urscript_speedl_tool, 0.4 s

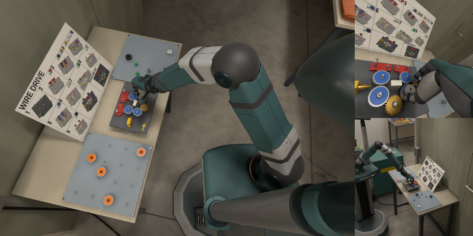R -126 870 480, -10 99 -9, -64 1 77, 20, tips 10 20 125, 15 67 125, 6 43 74. Base. Camera 1827, 4 92 39, 100 -5 0

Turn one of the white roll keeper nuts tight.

speedl(in_tool([0.002, -0.061, 0.000, -0.01, 0.00, -0.04]), a=5)
rq_move(223)
set_thumb([0.003, 0.004, 0.000])
set_index([0.000, 0.000, 0.000])
set_middle([0.000, 0.000, 0.000])
set_base([0.000, 0.000, 0.000])
